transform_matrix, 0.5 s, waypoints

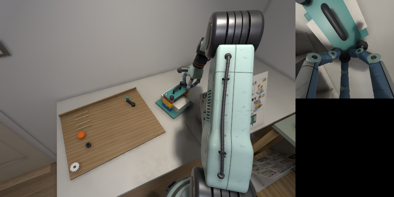R 371 -418 135, 10 8 -99, 47 -88 -2, 20, tips 0 -18 146, 16 9 146, -15 8 146. Base. Head -39 48. Camera 34 160 722, 52 -42 -74, -63 -78 0
matrix: 0.878 0.468 0.101 0.371 0.462 -0.883 0.079 -0.418 0.126 -0.023 -0.992 0.135; gripper: 0.020; thumb: 0.000 -0.018 0.146; index: 0.016 0.009 0.146; middle: -0.015 0.008 0.146
base: 0.000 0.000 0.000
head: -0.680 0.838

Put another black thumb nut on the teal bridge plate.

matrix: 0.780 -0.617 0.107 0.372 -0.626 -0.775 0.090 -0.416 0.027 -0.137 -0.990 0.134; gripper: 0.005; thumb: 0.000 -0.011 0.142; index: 0.009 0.004 0.142; middle: -0.007 0.000 0.142
head: -0.678 0.838
